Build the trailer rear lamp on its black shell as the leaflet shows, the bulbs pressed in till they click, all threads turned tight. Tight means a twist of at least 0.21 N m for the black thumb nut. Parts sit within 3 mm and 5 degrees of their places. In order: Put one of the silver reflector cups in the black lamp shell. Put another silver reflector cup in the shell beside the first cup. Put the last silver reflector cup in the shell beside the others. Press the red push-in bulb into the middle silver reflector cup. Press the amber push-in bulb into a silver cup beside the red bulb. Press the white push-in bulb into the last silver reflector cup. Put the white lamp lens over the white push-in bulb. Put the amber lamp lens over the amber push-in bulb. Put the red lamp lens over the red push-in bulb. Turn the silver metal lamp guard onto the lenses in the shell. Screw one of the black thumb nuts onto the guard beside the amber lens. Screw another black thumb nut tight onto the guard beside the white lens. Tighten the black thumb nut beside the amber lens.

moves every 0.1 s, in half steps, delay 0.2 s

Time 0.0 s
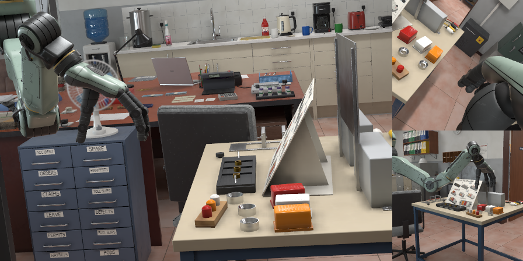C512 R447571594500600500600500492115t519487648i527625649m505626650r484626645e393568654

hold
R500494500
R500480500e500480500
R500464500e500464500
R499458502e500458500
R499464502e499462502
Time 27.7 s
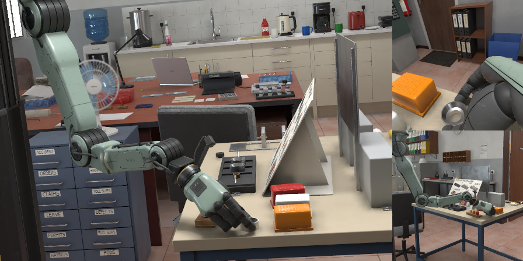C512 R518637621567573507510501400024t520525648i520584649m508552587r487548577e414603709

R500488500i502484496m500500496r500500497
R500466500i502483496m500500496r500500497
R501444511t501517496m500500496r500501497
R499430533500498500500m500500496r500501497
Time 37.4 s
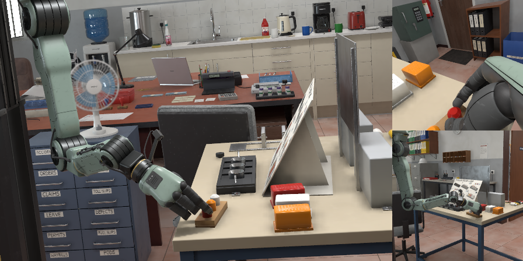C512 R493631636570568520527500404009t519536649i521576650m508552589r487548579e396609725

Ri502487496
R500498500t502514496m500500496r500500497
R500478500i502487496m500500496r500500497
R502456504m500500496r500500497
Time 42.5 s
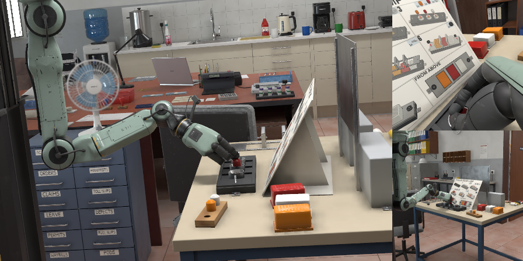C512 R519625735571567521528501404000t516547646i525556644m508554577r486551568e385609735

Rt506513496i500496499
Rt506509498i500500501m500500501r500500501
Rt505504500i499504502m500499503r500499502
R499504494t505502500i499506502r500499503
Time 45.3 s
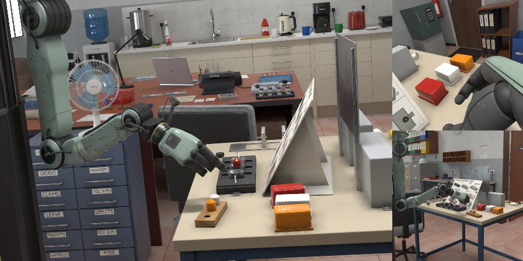C512 R502616669571567522529501404023t520527648i520586650m508553590r487548580e388610737

R479510412
R483520433
R489532460
R495530481
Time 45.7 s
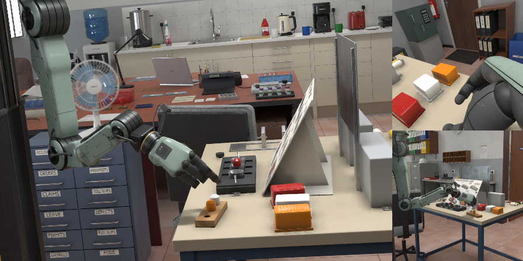C512 R498618651571567522529501404023t520527648i520586650m508553590r487548580e394609730

R499514494498502499500
hold
hold
hold
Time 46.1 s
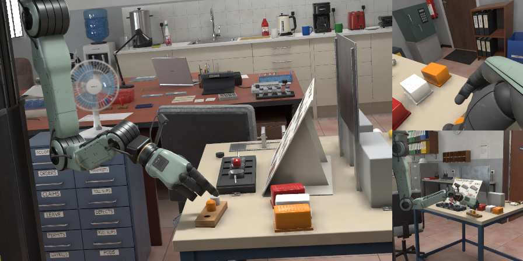C512 R497623648571567521528500404023t520527648i520586650m508553590r487548580e394609730

R497504497499502502500t500503500i500497500
R493510496499502504500t500504499i500495499m499500499
R493514496t500501500i500499500m499500500
R494518498t500501500i500498500
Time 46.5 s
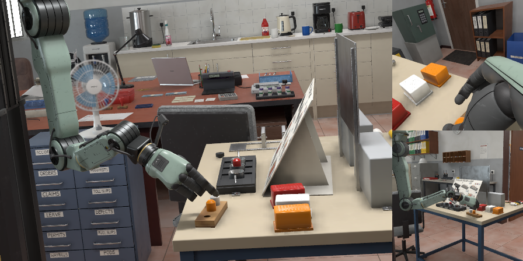C512 R497624647571568520527500404021t520528648i520584650m508553590r487548580e394609730

R498524499t500506499i501492499m500500498r500500498
R500528500500502500500t500499500i500499500m501500500r500500501
R500522500t500499500i500502500m500500501r500500501
R499514502r500500501
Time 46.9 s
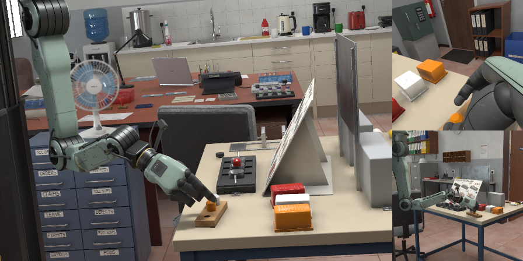C512 R496629647570568520527500404014t520533648i521578649m508553588r487548579e393609731

Rt500499501
hold
R500500500
hold
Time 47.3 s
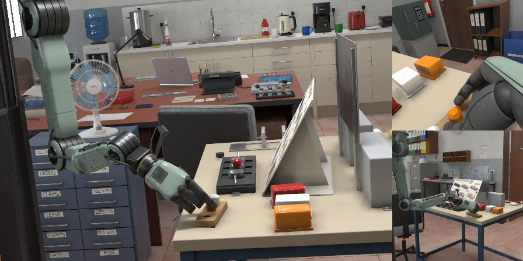C512 R496631647570568519526500404019t520529649i520583650m508553590r487548580e393609731

Rt500503500i500499500
Rt500506500i500496500
Rt500509500i500492500
Rt500505500i501490500
Rt500504500i500496500
Rt500503499i500498499m500500499
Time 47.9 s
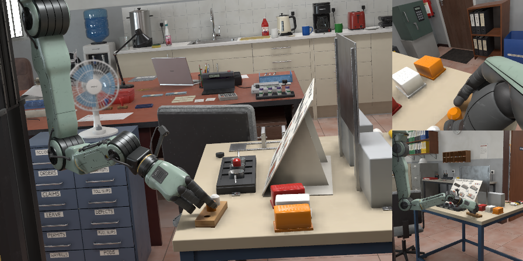C512 R496631647570568519526500404010t520536649i521578650m508553590r487548580e393609731

Rt501510497i501494498m500500497r500501497
Rt501515495i502488496m500499496r500500496
R500498500t501515496i502486496m500500496
R502478501t501514496i502485495m500500496r500500497
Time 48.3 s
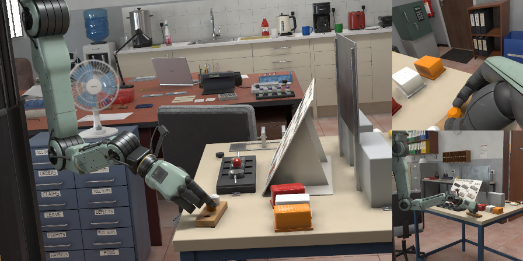C512 R496631647570568519526500404008t520538648i521576650m508553588r487549578e393609731

R502454504m500500496r500500497
R505440525m500500496r500500497
R510434550t502514496i502486496m500500496r500501497
R517448577m500500496r500501497
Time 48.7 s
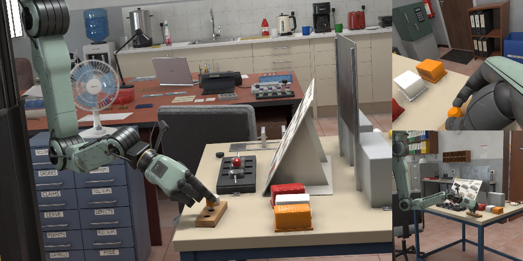C512 R496622649571568519526500403007t519538648i521576650m508553583r487548574e393609731

R523466595
R525482604500498500500m500500497r500501497
R524494606
R522500605m500501497r500501498
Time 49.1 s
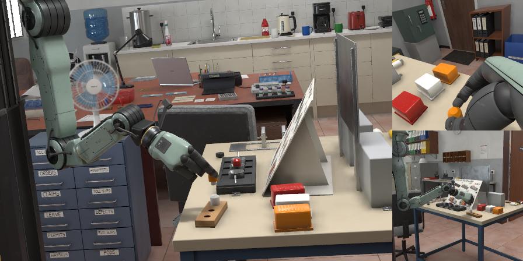C512 R500614666570569519526500403007t519538648i521576650m508553579r487550571e388610737

R522500602r500501498
R522500599
R522502599
R523500597
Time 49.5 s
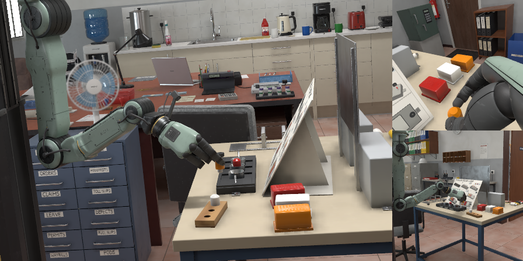C512 R506614692570569518526500403007t519538648i521576650m508554576r487551568e381609739

R521500596
R520502598
R523502600
R523500603
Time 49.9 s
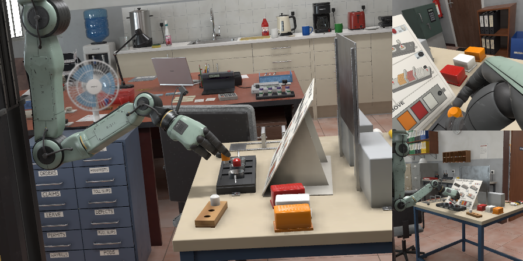C512 R510613711570569518526499403007t519538648i521576650m508554576r487551567e380609737

R523500603
R523506603
R523510600
R519518586
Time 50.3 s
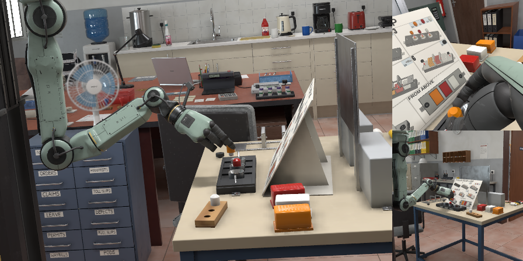C512 R516614737571568518526499403007t519538648i521576650m508554576r487551567e388610736

R514530561
R507536535
R504534514
R500526503
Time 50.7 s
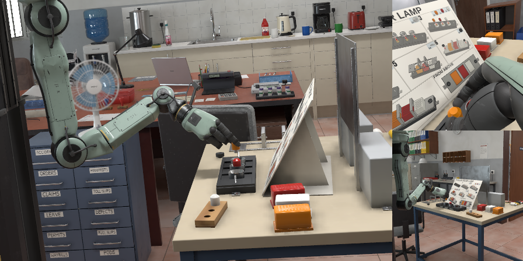C512 R520619750570569518526499403007t519538648i521576650m508554576r487551567e393609738

hold
hold
R500500500
hold
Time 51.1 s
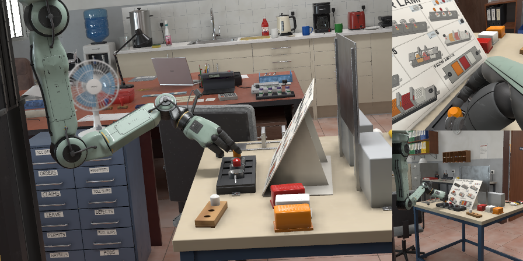C512 R520623751570568519526500404007t519538648i521576650m508554576r487551567e392609737

hold
R502504501
R502506501501500498500
R502506501
R500506500
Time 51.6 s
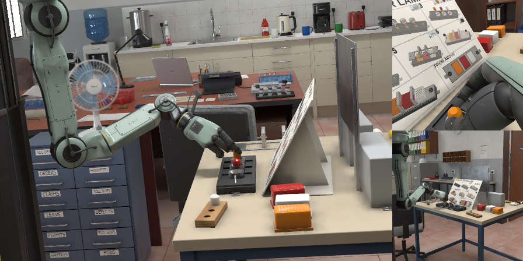C512 R520624752571568520527500404007t519538648i521576650m508554576r487551567e392609737

R500506500
R498506499
hold
R500500500
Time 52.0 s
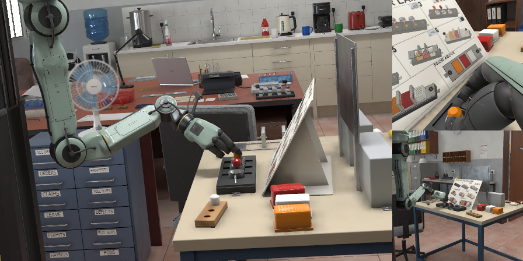C512 R520625752571568520527500404007t519538648i521576650m508554576r487551567e392609737

hold
hold
R500500500t504521493i504478493m500500501r500500501
R500504500t505531488i506469487
R500506500502500501500t505532488i506468487
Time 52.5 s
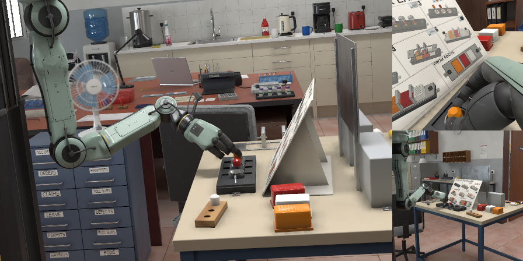C512 R520625752571568520527500404007t520539648i521576650m508554576r487551568e391609737

R500508500
R502508501t505532487r500501499
R500510500t505531488m500500499
R499512502t505530488i506470487
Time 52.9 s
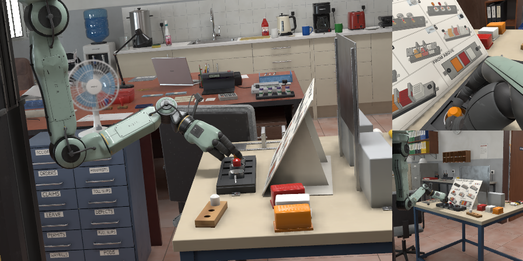C512 R520627752570568520526501404006t520539648i521575650m508554576r486552568e391609737

R500514500499500502500
R502518501t504529489i506470488
R500520503
R500522503t502530488i506470488
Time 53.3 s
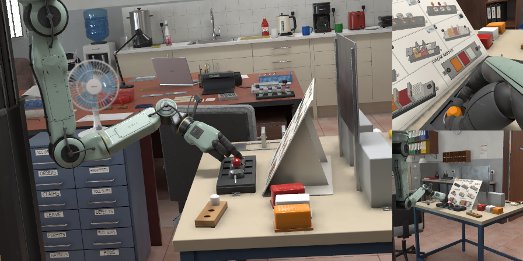C512 R520627751571568520526500404006t522539648i521575649m508554575r486552567e391609737

hold
hold
R502510501t501518494i503483494
R502502501t500502500i500498500
R502500501t500499500i500501500
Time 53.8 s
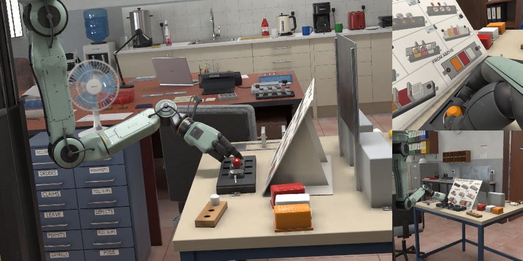C512 R520627751571568519527500404007t522539648i521575650m508554575r486552567e391609737

hold
Rt501500500i500500499
R502500501t501499500i500500499
R502498501t500496500i499503500
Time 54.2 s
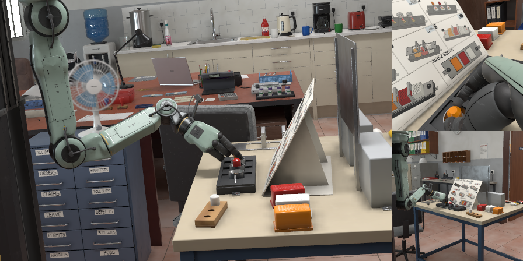C512 R520627751570568520526500404010t521537649i521578650m508554575r486552567e391610737

R500492500t499490499i499509500m500499506r500498505
R498472499t499491500i499510501m500499507r500496508
R498456490t498494500i499505500m500501509r500497509
R492456462i500500501m500500507r500499507
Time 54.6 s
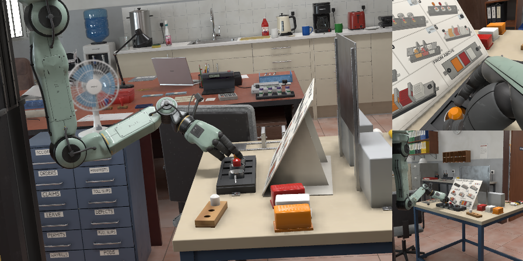C512 R520625752570568520527501404021t521529648i520586650m508553580r487550572e392609737

R487466432500502500500i500498500m500500503
R479480410500504500500m500500503r500500503
R477492400500506500500m500500503
R478498395498508499500
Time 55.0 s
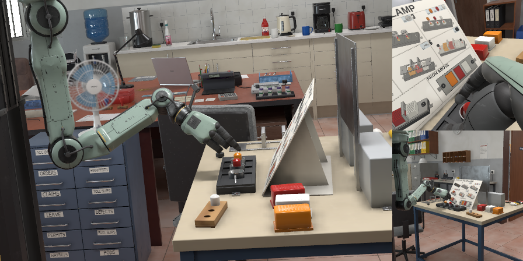C512 R516617735570569519525501403023t519527649i520586650m508553587r487549579e388610736

R478500395498508499500
R478500395498510499500m500500501
R476500394498510499500
R478498393498510499500
